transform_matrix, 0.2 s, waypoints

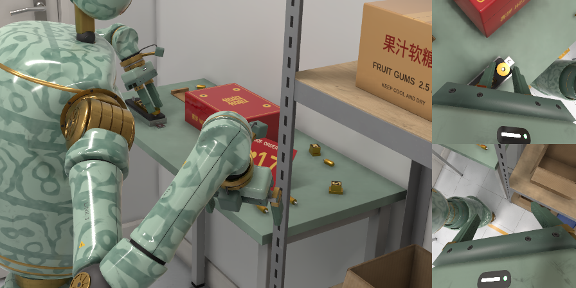R 324 -387 981, 32 43 -84, 80 -60 0, 110. L 364 468 853, 36 -32 -88, -64 -77 2, 37. Base. Camera -57 -1398 1581, 28 87 -40, 95 -30 2
right matrix: 0.503 0.801 0.324 0.324 0.674 -0.598 0.433 -0.387 0.541 0.000 -0.841 0.981; gripper: 0.110
left matrix: 0.684 -0.635 0.359 0.364 -0.550 -0.772 -0.319 0.468 0.479 0.021 -0.877 0.853; gripper: 0.037
base: 0.000 0.000 0.000

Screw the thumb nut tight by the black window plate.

right matrix: 0.503 0.801 0.323 0.324 0.674 -0.598 0.433 -0.387 0.541 0.000 -0.841 0.980
left matrix: 0.776 -0.565 0.280 0.364 -0.524 -0.825 -0.214 0.469 0.352 0.019 -0.936 0.854
